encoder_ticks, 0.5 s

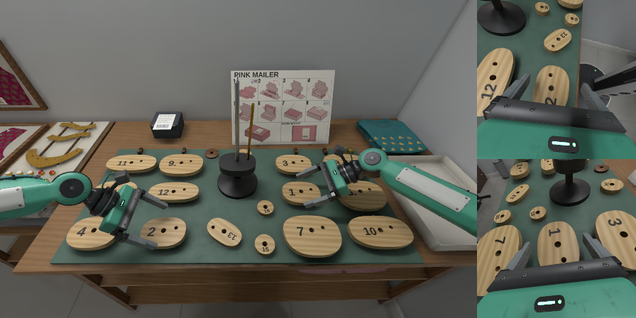R joints 48 58 -61 98 120 -58 107, 560 -211 852, 0 82 -57, 100 1 1, 105. L joints 97 74 -121 126 119 -39 120, 417 216 886, -1 -71 -71, -100 -3 5, 107. Torso joints 602. Base. Head 0 44. Camera 137 0 1397, 72 0 -70, 0 -100 0
2593,2705,1349,3158,3411,1386,3260,105,3156,2892,670,3483,3406,1606,3417,107,602,0,0,2048,2050,2547

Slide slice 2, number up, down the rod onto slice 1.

2582,2700,1347,3148,3408,1392,3247,105,3156,2892,670,3483,3406,1606,3417,107,602,0,0,2048,2052,2548
